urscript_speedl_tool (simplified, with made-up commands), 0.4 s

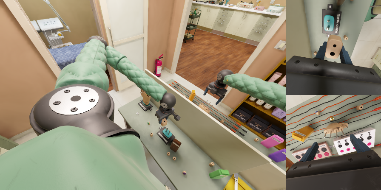R 519 651 579, 0 100 0, 51 0 -86, 98. L 133 678 402, 0 100 0, -87 0 -49, 38. Base. Head 53 46. Camera 1676, 0 73 69, 100 0 0

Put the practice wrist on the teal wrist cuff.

right: speedl(in_tool([0.000, 0.001, 0.000, 0.00, 0.00, 0.00]), a=5)
right: rq_move(27)
left: speedl(in_tool([0.090, -0.067, 0.086, 0.00, 0.00, -0.30]), a=5)
left: rq_move(254)
set_base([0.000, 0.000, 0.000])
set_head([0.00, 0.00])
